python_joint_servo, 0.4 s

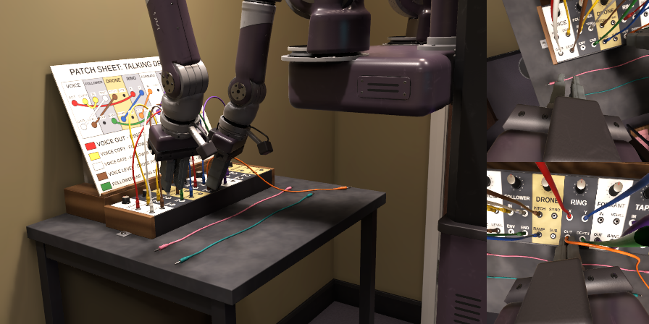R joints -31 42 53 75 27 -14 -12, 438 11 66, 37 10 -92, 27 -96 0, 6. L joints 12 41 32 119 -26 -35 -12, 383 200 120, 38 -18 -91, -42 -91 1, 15. Torso joints 842. Base. Camera -351 953 409, 58 -78 -24, -80 -59 -3
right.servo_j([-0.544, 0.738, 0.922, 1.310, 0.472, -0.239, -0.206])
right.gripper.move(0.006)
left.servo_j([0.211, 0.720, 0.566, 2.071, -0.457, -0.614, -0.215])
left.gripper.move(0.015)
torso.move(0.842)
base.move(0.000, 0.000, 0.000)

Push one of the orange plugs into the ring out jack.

right.servo_j([-0.544, 0.738, 0.917, 1.313, 0.478, -0.236, -0.213])
right.gripper.move(0.021)
left.servo_j([0.211, 0.721, 0.566, 2.070, -0.457, -0.615, -0.215])
